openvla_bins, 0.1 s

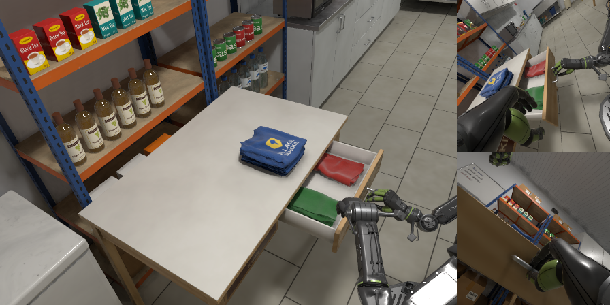R 570 200 1454, -70 3 71, -43 -81 -40, 0, tips 15 37 124, 20 51 125, 3 53 124, -13 54 122, -28 50 109. L 406 229 1164, 10 70 70, -10 71 -70, 40, tips 14 -20 125, 21 -75 125, 4 -74 125, -13 -75 122, -28 -77 110. Base. Camera 1872, -10 -76 -64

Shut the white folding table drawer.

122 126 132 128 128 128 0 128 128 128 128 128 128 128 128 128 128 128 128 128 128 128 128 128 128 128 128 128 107 128 128 128 128 128 128 128 128 128 128 128 128 128 128 128 128 128 128
